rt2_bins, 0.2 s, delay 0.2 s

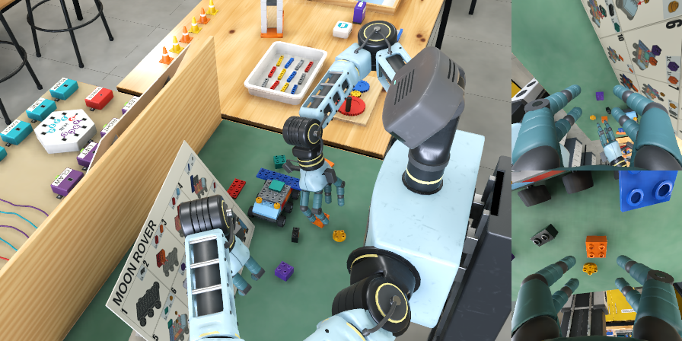R 253 -149 958, -34 9 -94, -24 -97 0, 55, tips 19 -36 131, 19 35 131, -19 36 131, -19 -35 131. L 332 184 1095, -8 -25 -97, 95 -32 1, 43, tips 19 30 131, 19 -29 131, -19 -30 131, -19 30 131. Base. Camera 39 718 1973, 29 -64 -71, -92 -39 -3

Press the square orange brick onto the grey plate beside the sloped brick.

0 126 129 116 126 128 128 150 128 132 128 128 124 128 128 124 128 128 132 128 128 128 128 128 128 128 156 128 128 128 128 128 128 128 128 128 128 128 128 128 128 128
